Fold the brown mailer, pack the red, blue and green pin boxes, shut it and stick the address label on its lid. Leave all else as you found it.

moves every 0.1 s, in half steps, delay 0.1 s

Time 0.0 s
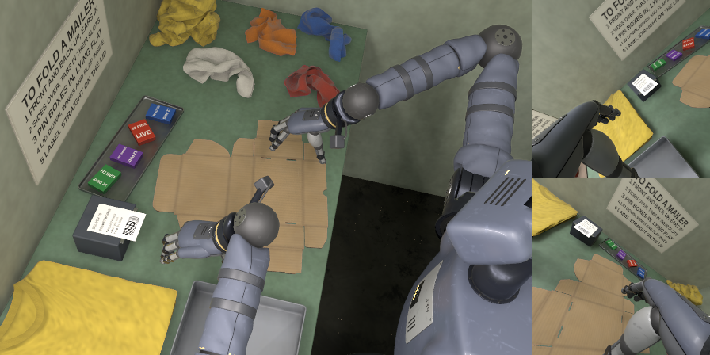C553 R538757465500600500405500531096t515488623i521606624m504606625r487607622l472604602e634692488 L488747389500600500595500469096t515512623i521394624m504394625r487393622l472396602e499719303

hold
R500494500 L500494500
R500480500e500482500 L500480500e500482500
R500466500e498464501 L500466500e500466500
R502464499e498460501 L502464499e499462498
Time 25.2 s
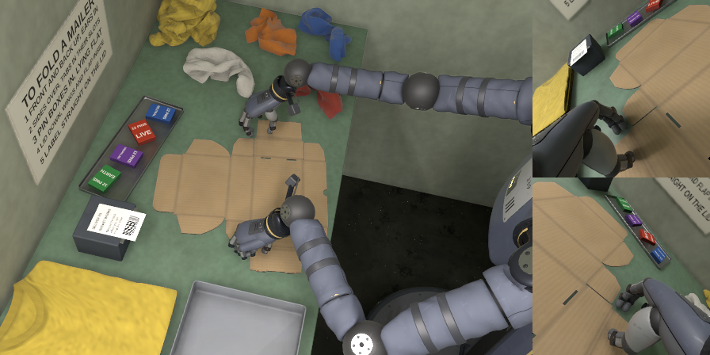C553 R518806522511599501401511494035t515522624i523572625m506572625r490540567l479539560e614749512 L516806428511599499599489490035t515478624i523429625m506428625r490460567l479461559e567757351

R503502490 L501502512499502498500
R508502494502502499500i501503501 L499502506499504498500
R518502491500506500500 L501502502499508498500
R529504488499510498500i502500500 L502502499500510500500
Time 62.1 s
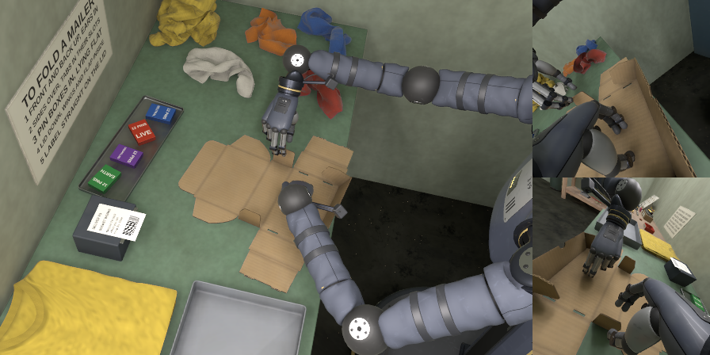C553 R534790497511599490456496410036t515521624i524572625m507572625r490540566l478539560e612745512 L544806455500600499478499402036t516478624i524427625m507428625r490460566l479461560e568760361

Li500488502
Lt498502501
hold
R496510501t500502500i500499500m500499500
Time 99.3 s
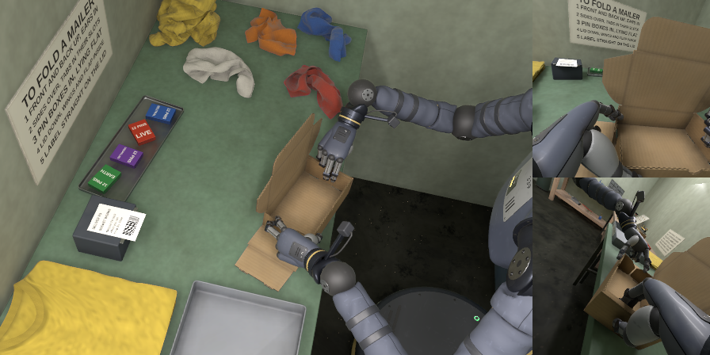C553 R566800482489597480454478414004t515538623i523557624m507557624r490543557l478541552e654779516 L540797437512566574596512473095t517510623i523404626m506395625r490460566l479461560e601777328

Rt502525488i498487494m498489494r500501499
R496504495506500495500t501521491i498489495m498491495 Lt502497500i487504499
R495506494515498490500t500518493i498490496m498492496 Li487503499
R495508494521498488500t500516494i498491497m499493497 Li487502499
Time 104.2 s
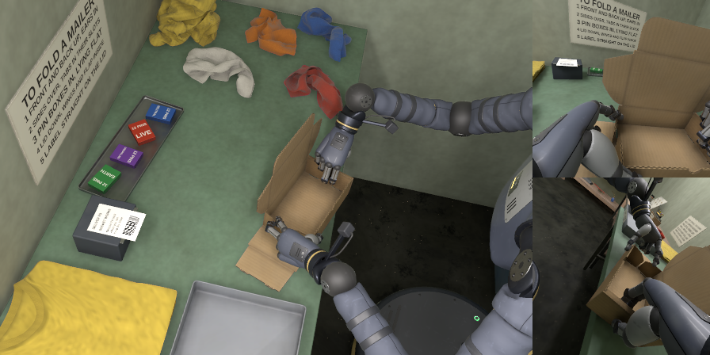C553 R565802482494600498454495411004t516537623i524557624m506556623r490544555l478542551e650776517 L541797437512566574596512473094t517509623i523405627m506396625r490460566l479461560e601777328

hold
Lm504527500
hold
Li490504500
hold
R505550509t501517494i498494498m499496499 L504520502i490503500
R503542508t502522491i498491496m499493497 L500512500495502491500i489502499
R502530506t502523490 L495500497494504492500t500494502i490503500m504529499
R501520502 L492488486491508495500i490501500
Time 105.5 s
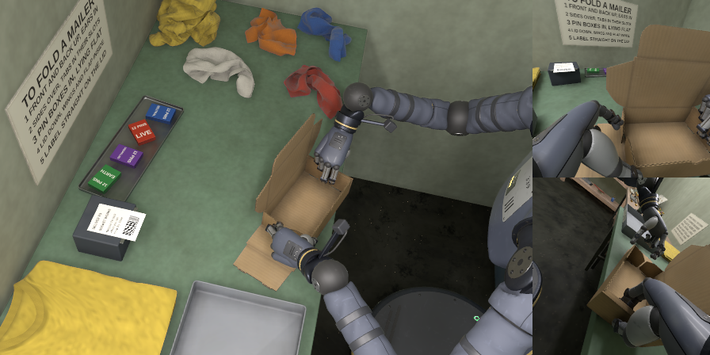C553 R565802482497600497454496412004t515538622i523558624m506556623r490544555l478542551e649776517 L538791431520574564592509462071t516503625i517414628m508420625r490460566l479461560e593768322

R501508524498496497500 L501490492488508504500m499485500
R502508542499494498500 L514496517494500502500t499501499i504495498m499489500
R505508552499492498500 L520500535497494500500
R505508552500492497500 L521502537497492500500
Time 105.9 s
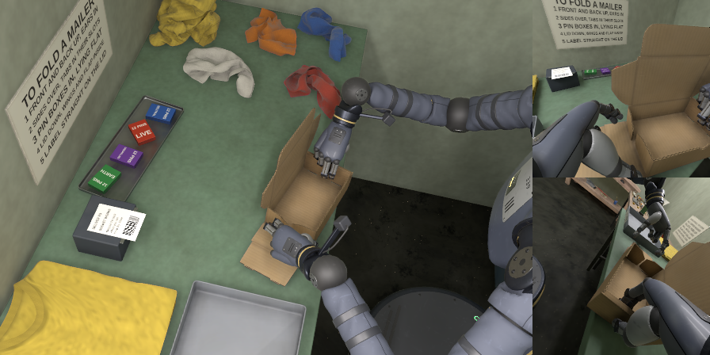C553 R565801488497600497457496410004t515538622i522558624m506557623r490544555l478542551e649775519 L539789430521579558590508458087t515504625i523403625m507403625r490460566l479461560e590764321

R503508546500492497500t502516494i499492497m499493497 L516502530496492501500t500498500i500502500m499502500
R503508530t501506498i500497499m500498499 L507500515491496502500t500495501i500504501m499503500
R502508516t500499500i500501500m500501500 L494500499487502503500t500498500i500504500
Rt500498500i500502500m500502500 L489498489485506504500t500497500i500503500m500504500
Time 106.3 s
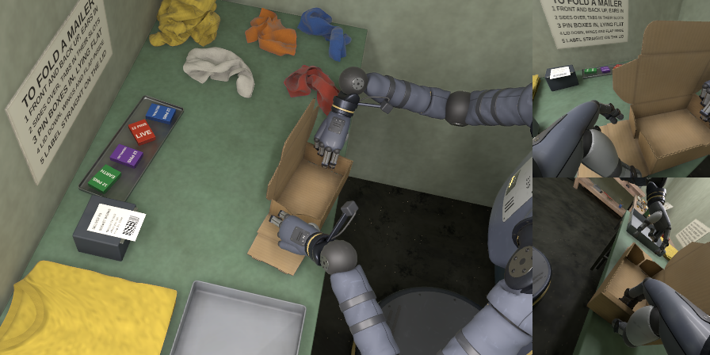C553 R566801495498600497462496408006t515537623i523559624m506558623r490544555l478542551e649772522 L541789434518583554592506460081t515501625i523406626m506405626r490460566l479461560e589768327

Rt500497500i500503500m500503500 L486498485482506504500i500503500m500505500
R501506502t500496500i500504500m500504500 L488500484482504504500t500497500i500503500
R501502502t500487501i500511501m500511501r500498505l501498503 L488500484482504504500i500504500m500505500
R501482502m500511501r500497507l501497504 L486500485481506502500t500498500i500504500
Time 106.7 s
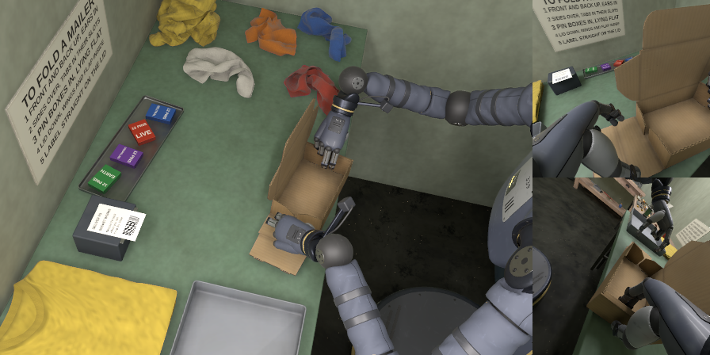C553 R566801495498600497461496408014t515533623i523563625m506562623r490544556l478542551e649772522 L539789431517588544590504457075t515499625i523409626m506409626r490460566l479461560e585765327

R500460500t500491501i501507500m500508501r500496508l500499503 L486498485481506502500t500494500i500504500m500505500
R493440491500504497500i501503500r500499506l500500502 L488498484482506504500t500498500i500504500m500504500
R487436477500508497500m500501501r500500502l500500502 L489498486482504504500t500495500i500504500m500505500
R480456462503514498500t500499500r500501502 L488498484482504504500t500498500i500504500
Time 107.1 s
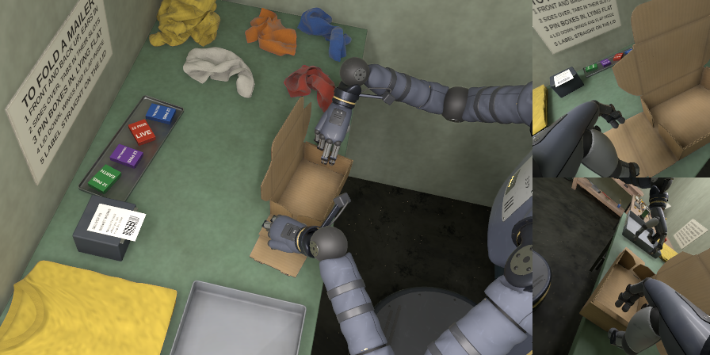C553 R564790493499600497459497409035t515522624i524572625m506572625r490540565l478540556e645769523 L536789427517594529588499453064t515494625i523415626m506416626r490460566l479461560e580761328

R477482454505520496500r500500501l500500502e474506477 L488500484482506504500t500494500i500504500m500505500
R473498453506524498500 L485502481482506504500t500493500i500505500
R473512453506522498500l501500502 L484504477482504504500t500497500i500502500l500500499
R479538460503516498500 L481514466480504503500t500501500i500503500m500503500l500499500
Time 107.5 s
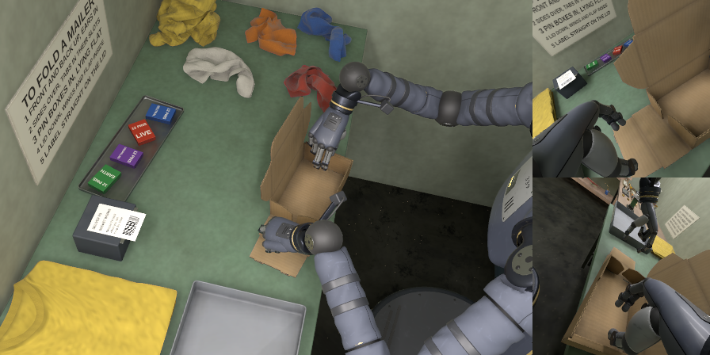C553 R560788485501600501446501416035t515522624i524572625m506572625r490540566l478540557e641770519 L533789423515597517586495450053t515488625i523420626m506420626r490460566l479461560e578759329

R485560468502510499500 L475528459478504504500t500497500i500505500m500505500l500500501
R492568483502506499500l500500501 L478544462479502506500m500505500l500500501
R498562494503504500500l500499501 L485554471479502506500t500490500i500505500m500505500
R500548500 L493550485482502504500t500494499i500504499m500504499l500500499
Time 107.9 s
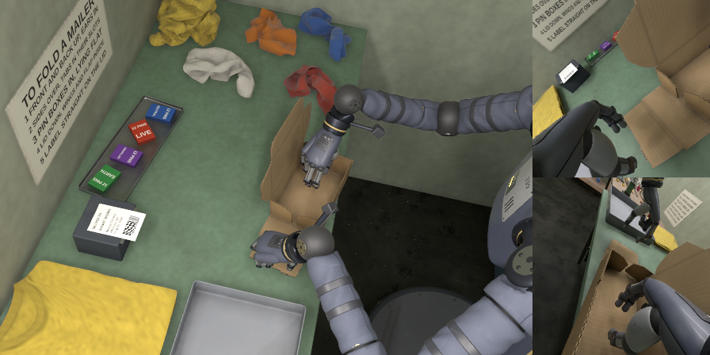C553 R557800479503600502440504420035t515522624i524572625m506572625r490540566l479540559e641774514 L528796414512599501586490449046t515486625i523425626m506425626r490460566l479461560e577757328

R501534502 L496538495487502503500t501485497i500509498m500509497r500500497l500500497
R501526502 L499520498t500498500i500501500m500501500r499500500l500500499
R502524503 L500508500t500492499i500503500m500503500r500500499l500500499
R505530506m500502500 Lt499504501i500497501m500496501r500500502l500500502
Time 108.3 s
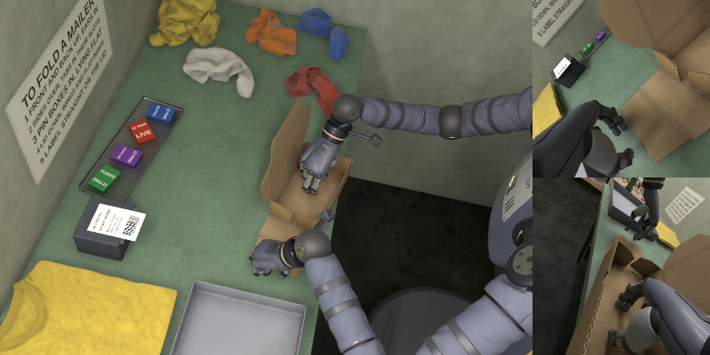C553 R557806479501600502440503420034t515522624i524571625m506570625r490540566l478539559e643776513 L528803412511599493585487449030t516475624i523430625m506431624r490460565l479461558e577758330

R506536508i500502501m500503501
R505536506502500496500i500503501
R505536506
Rt500499501i500503502m500503501
hold
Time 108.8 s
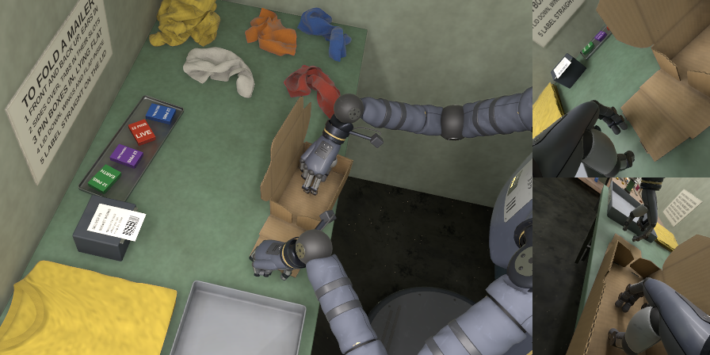C553 R557806479500600501440501420034t515522624i524570625m506572625r490540566l478539559e643776513 L528803412510599493585488449035t515478624i523428625m506428625r490460566l478461560e577759330

Ri500504502m500504502 L497504502
L500510503500498500500
L504516502500496500500
Ri500505501m501503501 L505520503e503502498
Rt501498501i500506501 L504518505499498498500
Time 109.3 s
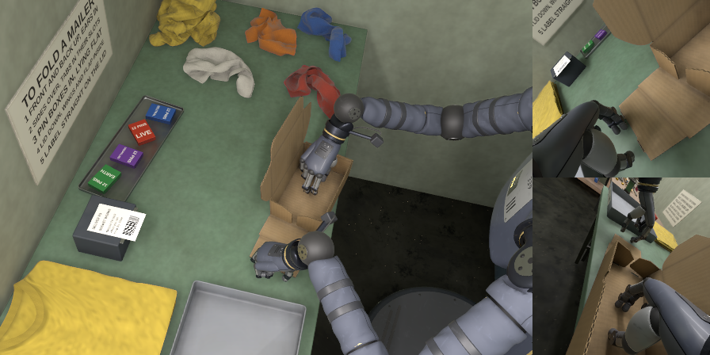C553 R557806479500600501440501420034t515522624i524570625m506572625r490540566l478539559e643776513 L529805412510599494586488450035t515478624i523428625m506428625r490460566l478461560e578759330

L502512509
L503510513
Ri500506501 L503508513500500497500
L503508510505500496500i502498500
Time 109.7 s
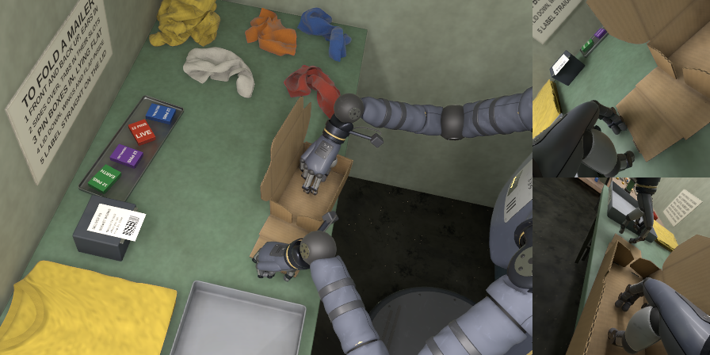C553 R557806479500600501440501420034t515522625i524571625m507573625r490540566l478539559e643776513 L530806413510599494587488452035t515478624i522430625m506428625r490460566l478461560e578760331

Rt501497500 L502506509512502493500i502497501
R505538506i500507501 L501504507520502487500
Ri500508502 L499500506528502483500i503496501m501500501
R506536508t500497501m500503502 L499498506530502484500
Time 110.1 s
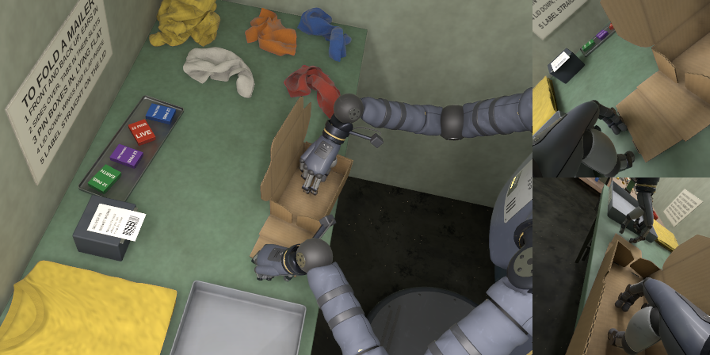C553 R557806479500600501440501420034t515522624i524570625m507572625r490540566l478539559e643776513 L530806413515599504586489451035t515478624i522430625m506428624r490460566l478461560e580760328

L499494506532502485500m501499501
Ri500509502 L499488508530502487500i504496501
L501484512524502489500
Ri501510501 L504482515518502491500i505495501
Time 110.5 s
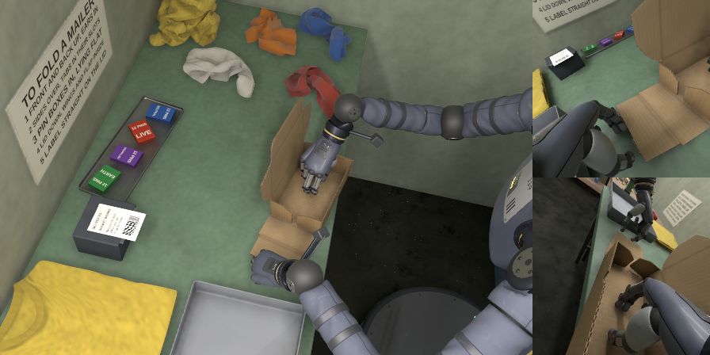C553 R557806479500600501440501420034t515522625i523571625m506572625r490540566l478539559e644776513 L530803412525593526586492449035t515478624i523430625m507427626r490460566l478461560e584758321

Rt501496500 L505482519m499500500
R505538506 L507484522505504496500i504494501
Rt501495500i501510501 L508486527i503494500
L509490528503504500500
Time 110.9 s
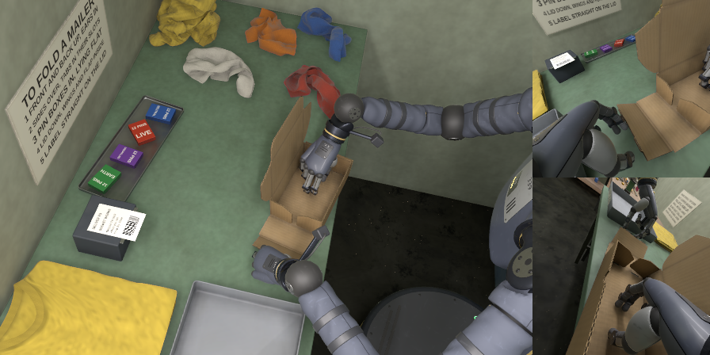C553 R557806479500600501440500420034t515522624i524571625m506573625r490540566l478539559e644776513 L531799414527591531585493448035t515478624i525429625m506427626r490460566l478461560e583757321

Ri501511502 L511498527504508505500
L510504525503510508500i502494501
L504504518504508505500
Rt500496501 Li500498501
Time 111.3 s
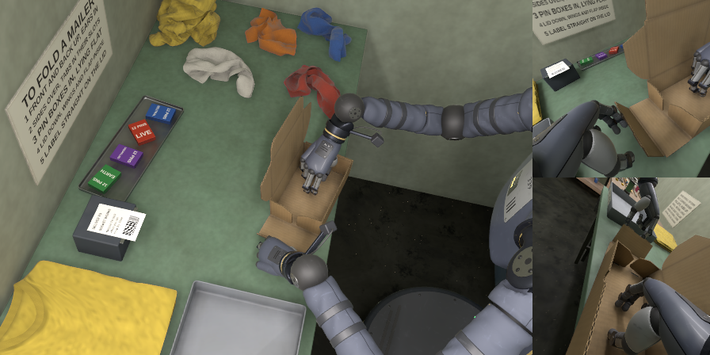C553 R557806479499600500440500420036t515521624i524571625m507573625r490540566l478539559e644776513 L533797419524592532583498444038t515478624i526425626m506427626r490460566l478461560e583758322

Rt500496501i500511501 Li500499500
Li499501500
Rm499501501 Li499501500
Ri501512501 Li499501500
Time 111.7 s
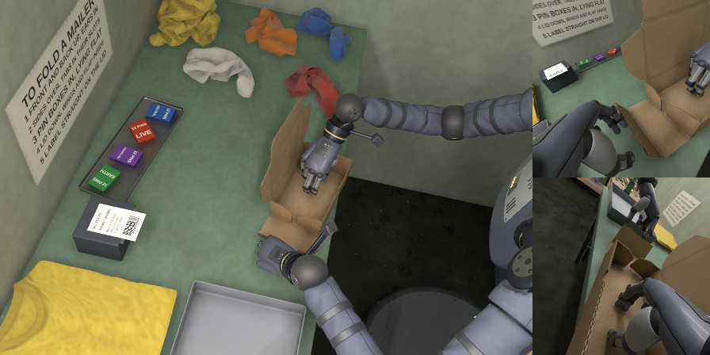C553 R557806479500600501440500420036t515521624i524572625m506573625r490540566l478539559e644776513 L533797419524591533582499443038t515478624i525425626m506427626r490460566l478461560e583759322

Rt500496501 Li499502500
hold
L497504505500504500500i499503500
Rm500500501 L498506507504510505500
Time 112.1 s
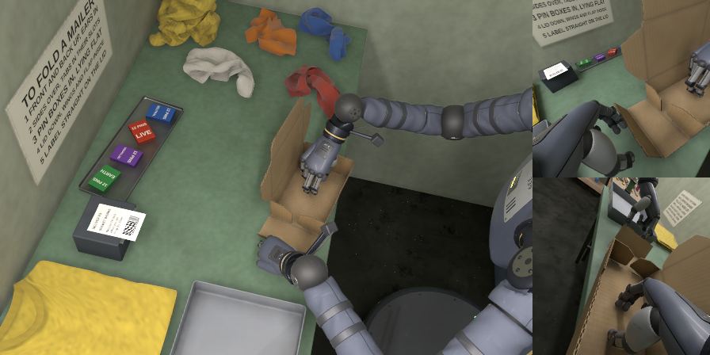C553 R557806479500600501440501420036t515521625i523572625m506573625r490540566l478539559e644776513 L533797419524591533582499443037t515478624i523426626m506427626r490460566l478461560e583759322

L500506510509518511500i500503499
L500506513513526513500
Rt499496500 L498506514514528515500
Rm500499501 L498506514515528513500i501500500
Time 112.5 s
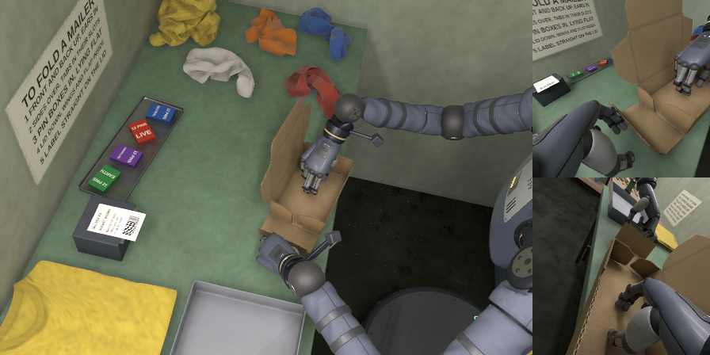C553 R557806479500600501440501420036t515521625i524572625m506573625r490540566l478539559e644776513 L533797421521591537571512430035t515478624i523429625m506427626r490460566l478461560e585759321

L498506514517528512500i501499500
Ri501513502 L497506512517528512500
L497506512517528512500
Rt499497501 L497506512517528512500i501498501
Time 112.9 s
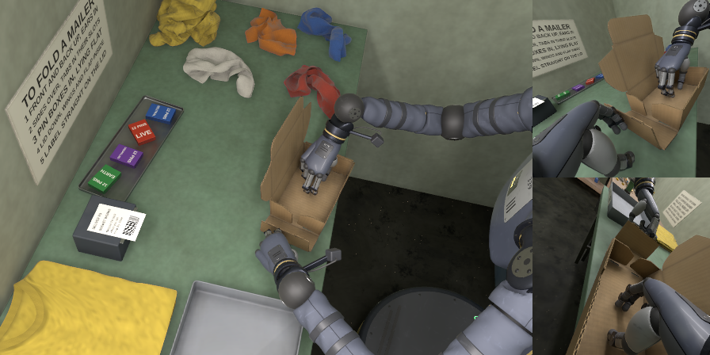C553 R557806479500600501440500420036t515520624i524571625m506573625r490540566l478539559e644776513 L534798423521588543555526421035t515478624i523429625m506427626r490460566l478461560e585760322

L498510514515528513500
R504538505 L498510514515528513500
Rt499497500i502514501 L500510516517530512500i501497501
L501510517517530512500
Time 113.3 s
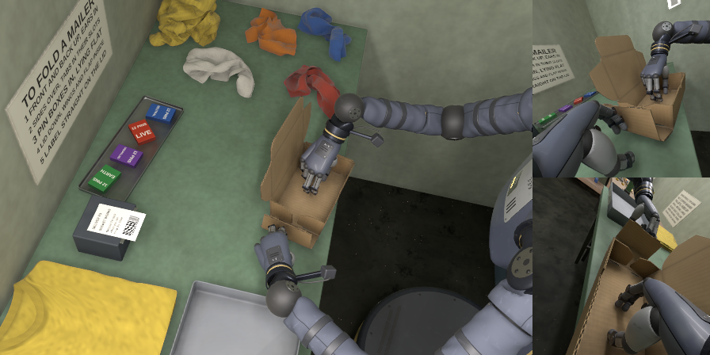C553 R557806479500600501440500420036t515521625i523571626m506573626r490540566l478539559e644776513 L534798426522584550535541416035t515478624i524430625m506427626r490460566l478461560e586765327

Rt499498500 L502512516517530512500i501496501
Ri502515501 L502514516515528513500i501496500
Rm499499500 L501514517515526513500i501495500
L500512516518526514500
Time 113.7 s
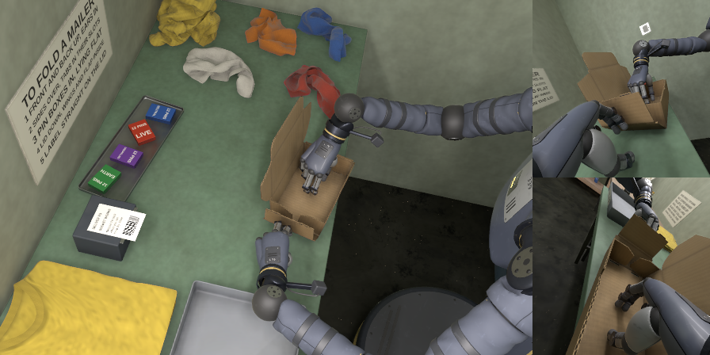C553 R557806479500600501440500420036t515521624i524571625m507573625r490540566l478539559e644776513 L535800429525578557510556418036t515478624i524428625m506427626r490460566l478461560e585771337

Ri501515501 L501514514518528514500
Rt498498500i501515501 L501514514517528515500
Rt498498501 L500512513518526516500i500499500
Rm500499501 L500514513517524515500i499501500m501499500
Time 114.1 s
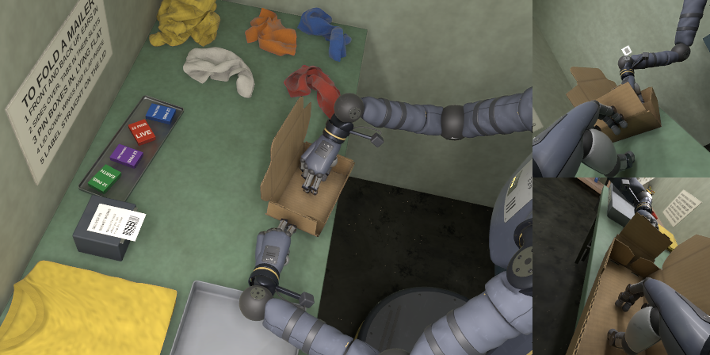C553 R557806479500600501440501420036t515521624i524572625m506573625r490540566l478539559e644776513 L536801431528573562490567426037t515478624i525425626m506428625r490460566l478461560e583773344

L501514514513520513500i499503500
L501512514507514509500
L501508514504508505500
L501502512
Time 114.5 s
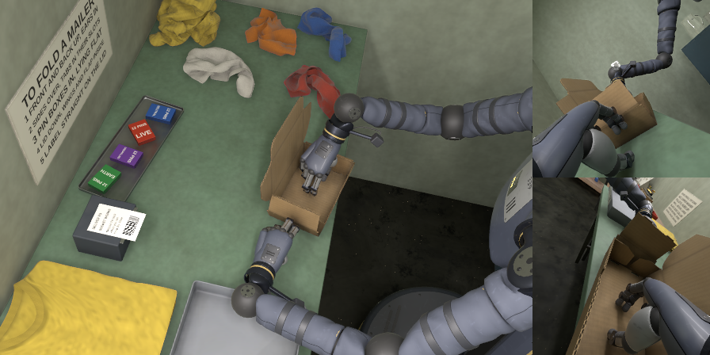C553 R557806479500600501440501420037t515521625i524575625m506572625r490540566l478539559e644776513 L537803434530569566475572435035t515477624i524427626m506429625r490460566l478461560e580772352

Ri501511502m501499501 L500496510t500502500m500498500e498496494
Ri501510502 L499486508t500501500
Rt497498500i501509502 L497478510
Ri501509501 L499476511m500497501
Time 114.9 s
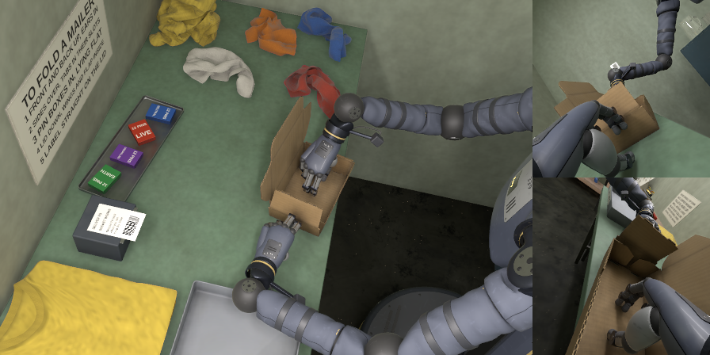C553 R557806479500600500440500420037t516521625i524575626m506571626r490540566l478539559e644776513 L538800435530569565474572435036t515479624i524428626m506429625r490460566l478461560e580772352

Rm500501500 L501474514
Rt497499499i501508500 L504472522497500500500
L508472529494500502500
Ri500507501m500501500 L510474535492500503500m500499500
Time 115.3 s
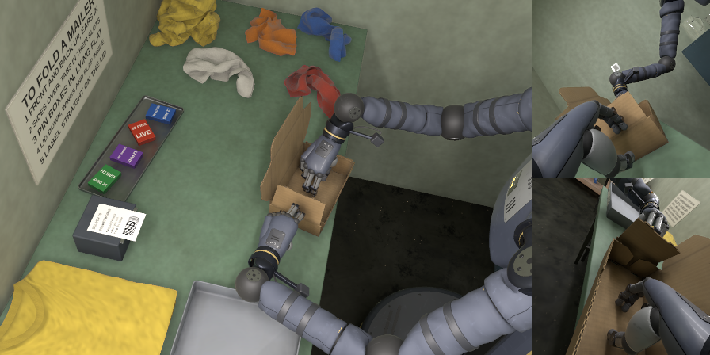C553 R557806479500600500439500420038t515520624i524575626m506571625r490540566l478539559e644776513 L539793439530571564474571434036t515479624i523429625m506427626r490460566l478461560e580771351

Ri500507501 L512478539492500503500i500498500m500501500
Rt499503500i499500500m500499500 L512484539492500503500
Rt500508499i499496499m500497499r500500498l501501498 L510490535492500503500
Rt501512498i499494499m500495498r500500497 Li501497500
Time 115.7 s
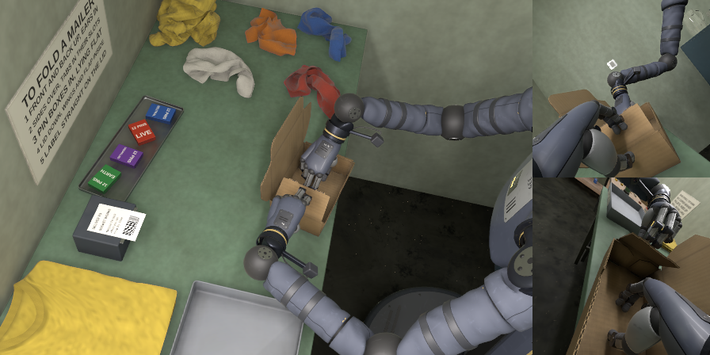C553 R557806479500600500439500420038t515520624i524575625m506571625r490540566l479539559e644776513 L543788446527575560472566430036t515479624i523429625m506428625r490460566l478461560e578771352

Rt501513498i499493500r500500497l501500497 L494502499500500497500t500501500i501497500m500498500
Rt501513498r500500497l500500498 L484508477508500494500i500497500m500497500
R506536508t501506499r500500497l500500498 L478514466512500493500t500503500i500497500m500495500
Rt499490502i500500501m500506502r500500499l500500499 L478518466512500493500e504502492
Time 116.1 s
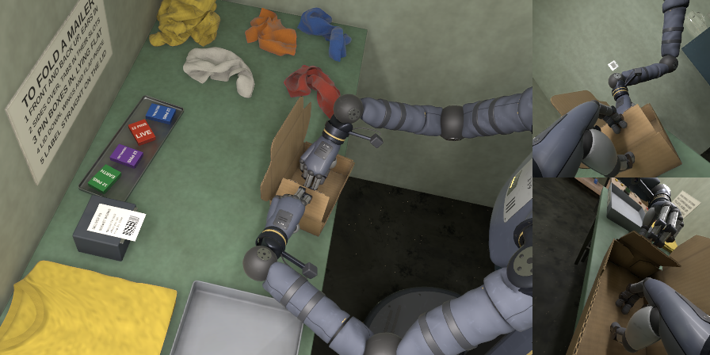C553 R557806478500600500440500420022t516532622i523572624m506566623r490540562l479540556e644776512 L541788444529573562473569432039t514480624i524425625m506426625r490460566l478461560e579771352

Rr500501504l500500503 L482518474513500495500t501505500i500496500m500496500
Rt499489502 L486520483515500493500
Rt499488502 L492522493512500493500t500505500i499495500m500497500
Rt499488502i501500502m500503501r500500502l500500501 L498522507506500495500i499496500
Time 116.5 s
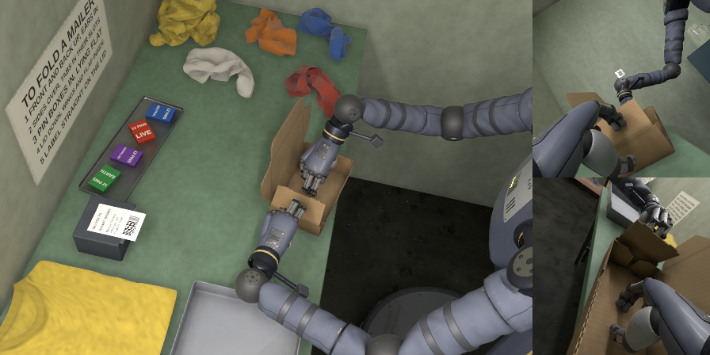C553 R557806478500600500439500420028t516528623i523573624m506570624r490541565l479540558e644777512 L539791438532564570477577440049t515484624i524421625m506421625r490460566l478461560e580772351

Rt499487502m500503501 L502516516500500500500t500501500i499498500m500499500
R507536509505500493500t499488502m500503501l500499501 L507504525492500503500
Rt499489501 L508498527488500504500i500501500
L502498516i501502500
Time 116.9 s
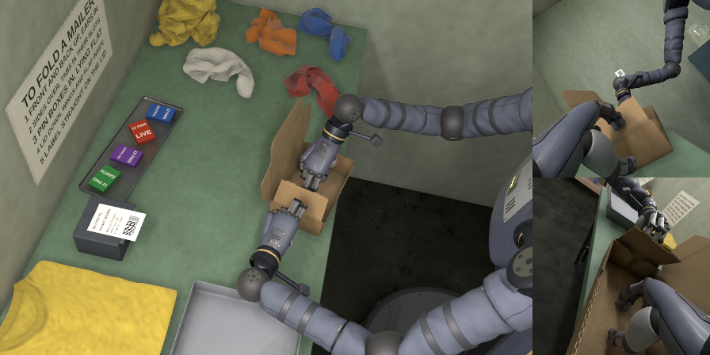C553 R557806478500600500439500421036t515522624i524572626m506573625r490540566l478539559e644777513 L540793441532565569476576440052t515486624i523418625m507420625r490460566l478461560e581773353

Rt499492501 L498500507496500501500
hold
Li500501500
Rt499496501 L499504506498500501500t500499500m500501500
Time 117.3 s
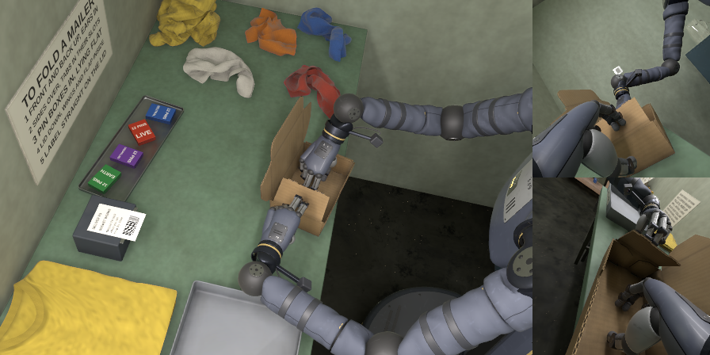C553 R557806478500600500439500421040t515518625i524572626m506573625r490540566l478539560e643776513 L541792442531567567476574437051t515486624i524419625m506421625r490460566l478461560e580773353

Rt500498501 L504500515492500503500t500494500i500503500m500502500r500500499l501500499
L510496525487500505500t500491499i500504500m500504499r500500497l501500497
Rt500499500m500500501 L512498531482500509500t501488499i500505500m500505500
Rt499500500 L512506531477502513500t500493499i500504500m500503500r500500497l501500497
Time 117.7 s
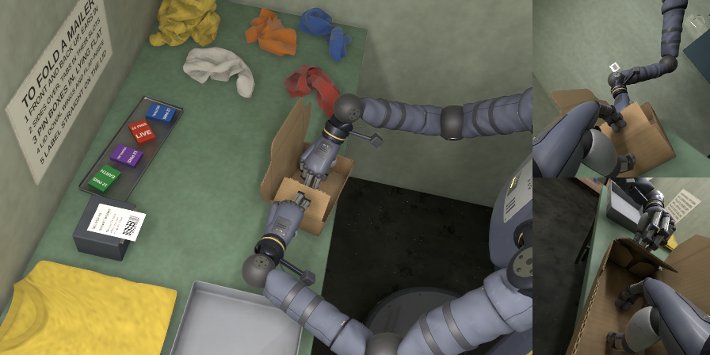C553 R557806478500600501439501421040t515518625i524573626m506573626r490540566l478539560e643776513 L543792445528574562472567432037t515478624i524424625m506427624r490460564l479461558e579772352

Rt500501500i500499500m500499500 L508512527474502515500t500504501i500500501m500497502r500500502l500500502
L506514521471502515500t499506501i500501500m500497502r500500502l500500502
Rt500502500 L504516518470502513500m500497502e474474500
Rt500503499 L501514514470502513500t500501500r500500501l500500501
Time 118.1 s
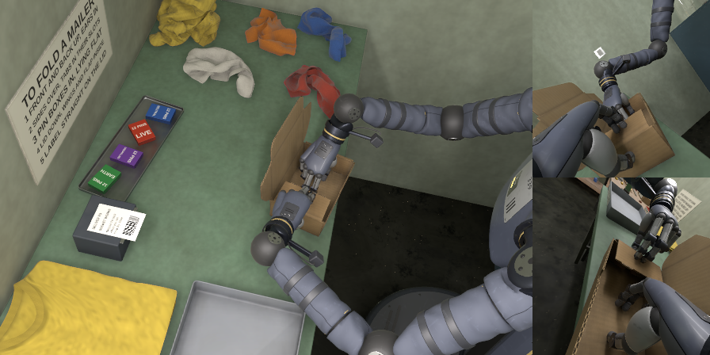C553 R557806479500600501439501421040t515518625i524573626m506574626r490540566l478539560e643776513 L545794449520587545465549420040t515480624i523426625m506425625r490460565l479461559e575767352

Rm500498500 L500512513470502513500m500500501
Rt500504499 L501510512470500513500m500501500
Rt500505500 L500508510474500513500m500502500
Rt500506500i499498500 L498508507481500508500
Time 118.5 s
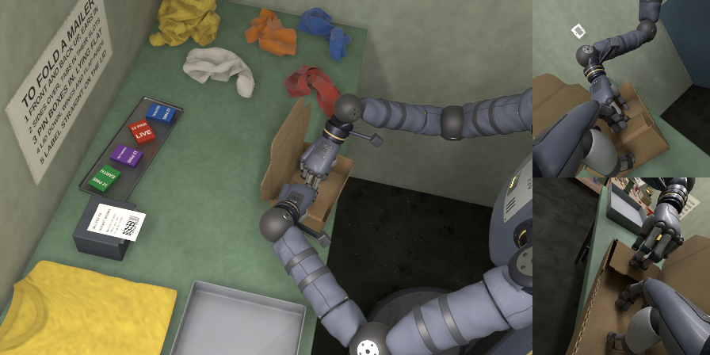C553 R557806479500600500439500421041t515518624i524573625m506574625r490540566l478539560e644777513 L545795450512596527461529413039t515480624i523426625m506425625r490460566l479461560e571763354

Rm500497500 L497506505490500503500m500502500
Rt501506499
Rt501507499 L497504502
Ri500496500
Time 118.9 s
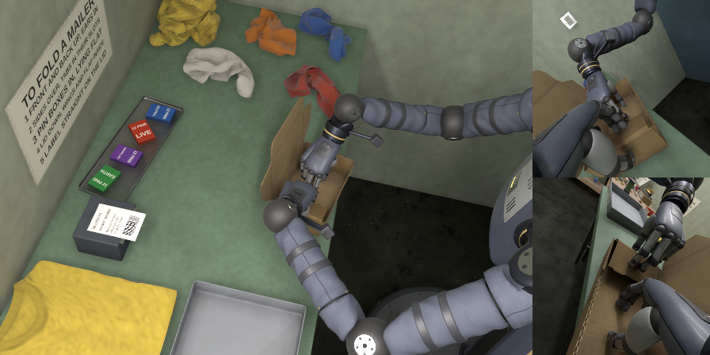C553 R557806479500600500439500420039t514519624i524574625m506572625r490540566l478539560e643776513 L545796450509597521460523411039t515480624i523426625m506426625r490460566l479461560e569761355

hold
Rt501506500 L497506502496500501500
L498508504488500504500
Ri499496500 L499510508479500509500t500498500
